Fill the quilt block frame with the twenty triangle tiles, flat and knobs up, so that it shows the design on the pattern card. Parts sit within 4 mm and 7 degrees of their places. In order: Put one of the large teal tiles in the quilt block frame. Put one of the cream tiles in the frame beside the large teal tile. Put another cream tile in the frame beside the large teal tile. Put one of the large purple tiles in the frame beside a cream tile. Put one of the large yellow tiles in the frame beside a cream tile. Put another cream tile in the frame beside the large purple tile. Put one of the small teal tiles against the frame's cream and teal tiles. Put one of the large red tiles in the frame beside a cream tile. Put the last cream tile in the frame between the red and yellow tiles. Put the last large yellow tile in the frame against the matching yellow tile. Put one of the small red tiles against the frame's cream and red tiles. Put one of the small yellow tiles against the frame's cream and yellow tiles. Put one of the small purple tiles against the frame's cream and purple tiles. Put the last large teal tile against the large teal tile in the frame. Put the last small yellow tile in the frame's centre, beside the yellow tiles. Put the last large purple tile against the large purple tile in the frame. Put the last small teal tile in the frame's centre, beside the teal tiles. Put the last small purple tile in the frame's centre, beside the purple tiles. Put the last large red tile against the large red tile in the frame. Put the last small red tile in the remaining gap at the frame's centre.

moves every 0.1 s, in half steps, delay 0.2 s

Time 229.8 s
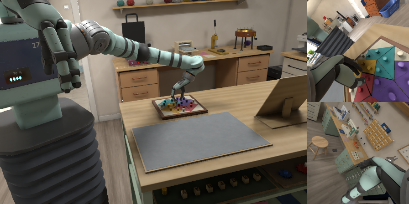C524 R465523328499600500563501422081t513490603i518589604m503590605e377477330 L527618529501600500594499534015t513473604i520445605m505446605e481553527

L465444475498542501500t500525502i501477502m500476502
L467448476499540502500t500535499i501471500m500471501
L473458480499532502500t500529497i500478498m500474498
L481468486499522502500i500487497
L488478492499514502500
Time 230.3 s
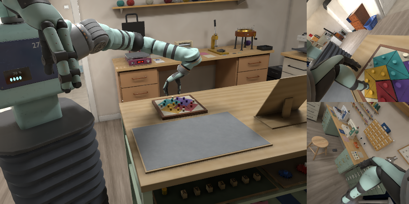C524 R465523328499600500563501422081t513490603i518589604m503590605e377477330 L519606523501600501600499500057t513494606i520424607m506425607e475541535

Lt500502500i500497499
L496496499
hold
hold
hold
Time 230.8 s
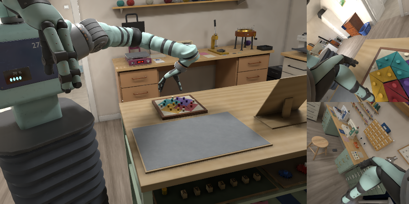C524 R465523328499600500563501422081t513490603i518589604m503590605e377477331 L517601521500600500599500488081t513511603i520411604m506410605e474536536

L498496501500502500500
hold
hold
hold
hold
hold
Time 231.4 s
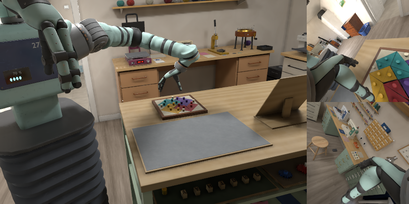C524 R465523328499600500563501422081t513490603i518589604m503590605e377477331 L517601521500600500599500487081t513510603i520411604m506410605e474536536

hold
hold
hold
hold
hold
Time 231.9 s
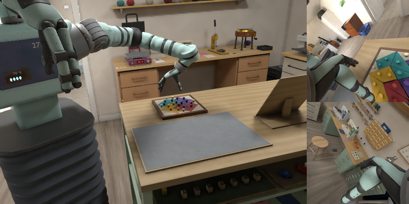C524 R465523328499600500563501422081t513490603i518589604m503590605e377477331 L517601521500600500599500487081t513510603i520411604m506410605e474536536

done
